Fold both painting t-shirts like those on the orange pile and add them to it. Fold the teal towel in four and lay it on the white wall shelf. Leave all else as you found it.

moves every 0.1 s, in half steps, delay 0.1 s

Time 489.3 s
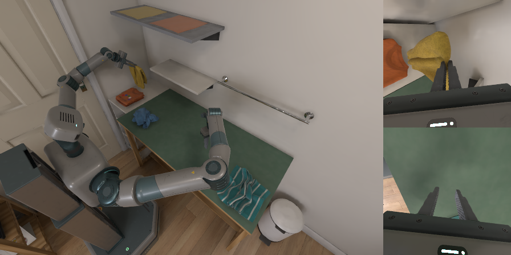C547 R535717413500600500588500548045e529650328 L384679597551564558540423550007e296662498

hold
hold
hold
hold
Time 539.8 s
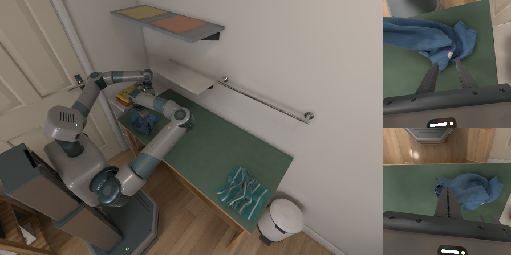C547 R430710454500599514435490575004e497641391 L419718508487598485429501571048e344657504

R567444488503496497500 L497450508503510494500
R569444486502496496500 L497450508503510494500
R569444486502494496500 L497450508503510494500
R570444488502494496500e526482455 L498452507503510494500
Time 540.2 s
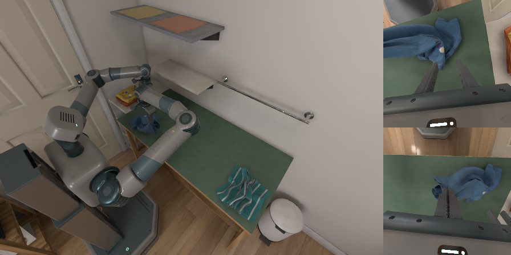C547 R442701452501599515433490573004e503638382 L419710510489599488434502575051e342654503

R575452494503496497500e526486455 L507462499500508494500
R582460501504496496500 L513474491499506493500
R588468504 L519482485496504493500
R590468507504498496500 L522486483495504491500
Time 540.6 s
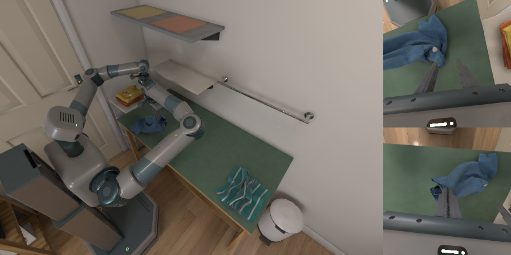C547 R455693452503599517430490571004e508636374 L420704510493599488438505578051e342652503

R590470507503498494500 L522486483495502491500
R590470507503496494500 L522486483496502490500
R590470507503496494500 L521484484496502490500
R590470507504496496500 L522484483495502491500
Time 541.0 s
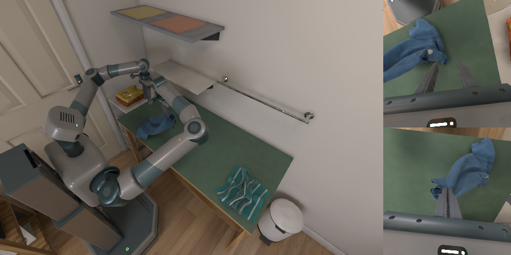C547 R471688453505598518429490569004e512637369 L424702508498599486439510579051e343652503

R590470507504498496500 L522486483495502491500
R590470507504498496500 L522486483495502491500
R589470506503498494500 L519486483496504490500
R589468506503498494500 L519486483496504490500
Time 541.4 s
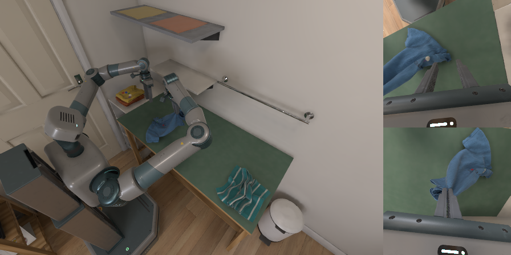C547 R487683455506598521427490568004e515638365 L427700505503598483441516579051e343652503

R589468509503496494500 L519484483495502491500
R589468509504496496500e503498489 L522484483495502491500
R589470509504498496500 L522486483495502491500
R590470507506498495500 L521486484495502491500
